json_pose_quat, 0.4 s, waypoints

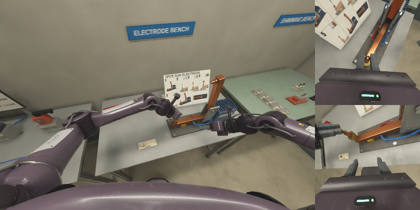R 434 -271 208, 33 47 -82, 22 -88 -42, 58. L 541 -118 206, 42 -49 -76, -76 -65 0, 15. Base. Head 2 50. Camera 133 -1 769, 64 2 -77, 3 -100 0
{"right": {"position": [0.434, -0.271, 0.208], "rotation": [0.235, -0.951, -0.067, -0.188], "gripper": 0.058}, "left": {"position": [0.541, -0.118, 0.206], "rotation": [0.143, 0.854, -0.392, 0.312], "gripper": 0.015}, "base": [0.000, 0.000, 0.000], "head": [0.032, 0.871]}

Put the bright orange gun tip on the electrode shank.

{"right": {"position": [0.434, -0.272, 0.208]}, "left": {"position": [0.542, -0.118, 0.197], "gripper": 0.000}}
